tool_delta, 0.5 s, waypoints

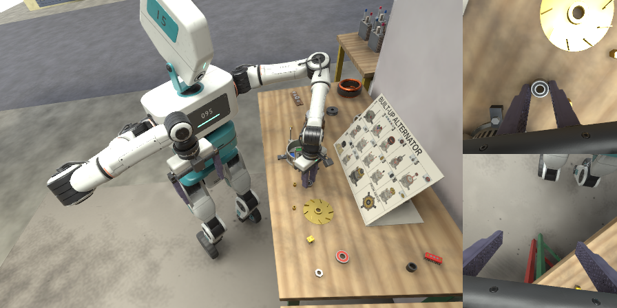R -196 633 487, 0 100 0, 79 0 62, 128. L 184 868 641, 0 100 0, -80 0 -61, 33. Base. Camera 887, -12 71 70, 99 16 0

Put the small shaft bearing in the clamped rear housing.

R500500500 L499497474499499500467 B500500500
